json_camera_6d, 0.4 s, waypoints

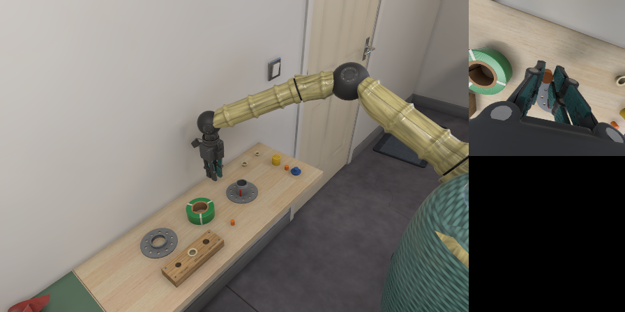R -80 68 1302, 4 80 60, 68 -46 57, 17. Camera 919, -4 -80 -60
{"arm": {"position": [-0.080, 0.068, 1.302], "rotation": [-0.736, -0.383, 0.559, 0.676, -0.462, 0.574], "gripper": 0.017}}

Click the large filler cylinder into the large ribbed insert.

{"arm": {"position": [-0.104, 0.111, 1.214], "rotation": [-0.735, -0.380, 0.561, 0.676, -0.460, 0.575], "gripper": 0.000}}
